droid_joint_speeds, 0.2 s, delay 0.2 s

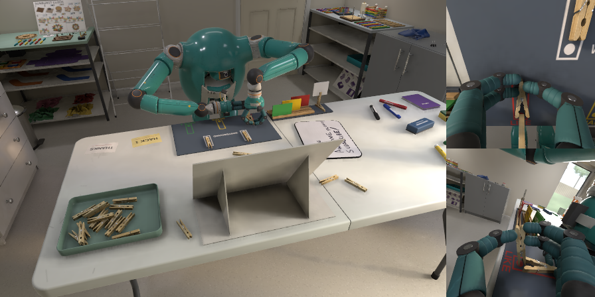R joints 85 61 -72 120 19 13 112, 419 82 809, 2 100 0, 92 -1 39, 8, tips 0 -14 129, 12 12 130, -12 12 130. L joints 123 54 -84 102 -85 82 -19, 514 76 745, 1 0 -100, -7 -100 0, 3, tips 0 12 129, 12 -8 130, -12 -9 130. Torso joints 281. Base. Camera 1668 -340 1451, -80 18 -57, 24 97 -3

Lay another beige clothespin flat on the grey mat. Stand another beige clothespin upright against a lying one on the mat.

[0.00, 0.00, 0.00, 0.00, 0.00, 0.00, 0.00, 1.00, 0.000, 0.000, 0.000, 0.000, 0.000, 0.000, 0.000, 0.000, 0.000, 0.00, 0.02, 0.00, 0.08, -0.01, 0.00, 0.07, 1.00, 0.000, 0.000, 0.000, 0.000, 0.000, 0.000, 0.000, 0.000, 0.000, 0.000, 0.000, 0.000, 0.00]
